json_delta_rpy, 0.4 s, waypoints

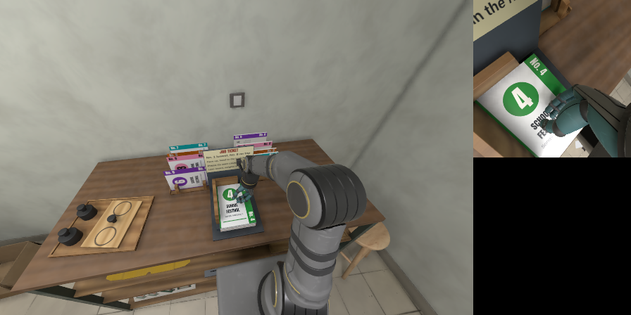R 406 80 102, -1 71 -70, -1 -70 -71, 13, tips 13 27 104, 18 52 105, 3 52 106. Base. Camera 22 145 695, 73 -13 -67, -17 -99 0

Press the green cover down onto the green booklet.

{"arm": {"position": {"x": 3.5, "y": 41.5, "z": -16.9}, "rotation": {"roll": -9.9, "pitch": -0.7, "yaw": 0.2}, "thumb": {"thumb_x": -0.4, "thumb_y": -0.1, "thumb_z": 0.0}, "index": {"index_x": 0.0, "index_y": -0.7, "index_z": -0.2}, "middle": {"middle_x": 0.1, "middle_y": -0.2, "middle_z": -0.7}}, "base": {"forward": -0.1, "left": -0.1, "turn_left": 0.0}}
